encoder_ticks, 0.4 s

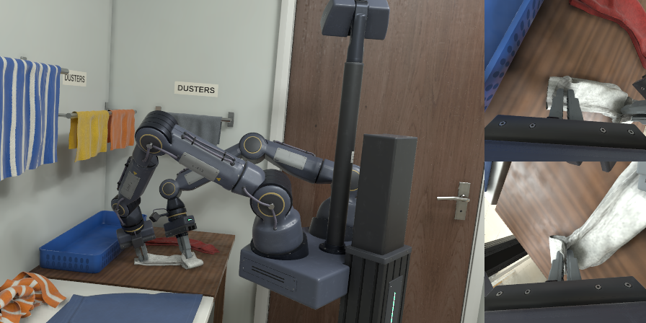R joints -35 87 5 48 -5 78 -48, 407 184 33, -44 -2 -90, 90 3 -44, 5. L joints 39 51 20 91 -12 35 -47, 502 289 21, 14 -42 -90, -50 -81 30, 6. Torso joints 539. Base. Camera -678 1130 552, 67 -73 -13, -73 -68 8
1648,3041,2110,2591,1990,2940,1503,5,2496,2629,2273,3086,1906,2446,1510,6,539,0,0,2048

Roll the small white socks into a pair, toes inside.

1653,3057,2114,2562,1995,2968,1498,0,2496,2631,2271,3085,1906,2445,1511,8,538,0,0,2048
